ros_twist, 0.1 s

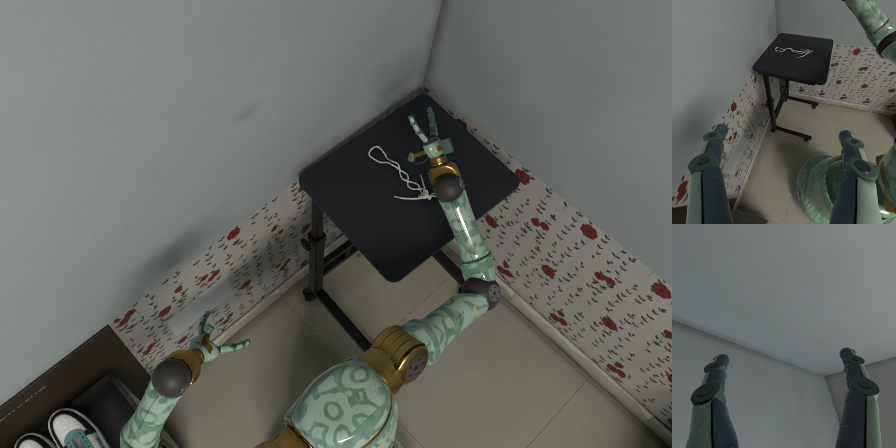R 389 -545 1140, 82 -23 53, -11 84 53, 83, tips 0 -50 96, 0 49 97. L 327 61 1040, 22 -82 -54, -97 -22 -6, 83, tips 0 50 96, 0 -49 97. Camera -98 225 2291, 32 -34 -88, -68 -73 4

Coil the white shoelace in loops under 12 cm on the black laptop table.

right_twist: {linear: {x: -0.017, y: -0.286, z: -0.387}, angular: {x: 3.12, y: 0.31, z: -0.13}}
right_gripper: {position: 0.083}
right_thumb: {thumb_x: 0.000, thumb_y: 0.000, thumb_z: 0.000}
right_index: {index_x: 0.000, index_y: 0.000, index_z: 0.000}
left_twist: {linear: {x: 0.000, y: 0.000, z: 0.000}, angular: {x: 0.00, y: 0.00, z: 0.00}}
left_gripper: {position: 0.083}
left_thumb: {thumb_x: 0.000, thumb_y: 0.000, thumb_z: 0.000}
left_index: {index_x: 0.000, index_y: 0.000, index_z: 0.000}
